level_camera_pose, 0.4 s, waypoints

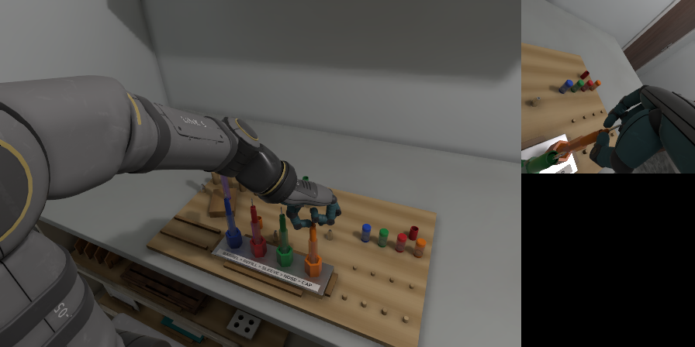R 57 408 392, 7 100 0, 100 -7 4, 4, tips 15 26 89, 16 49 91, 5 38 54. Base. Camera 1354, -5 59 81, 100 9 0
R514602348507600500600493504004t500500500i500500500m500500500 B500500500

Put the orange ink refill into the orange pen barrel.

R514601348507600500600493504013t499496502i499506500m500499508
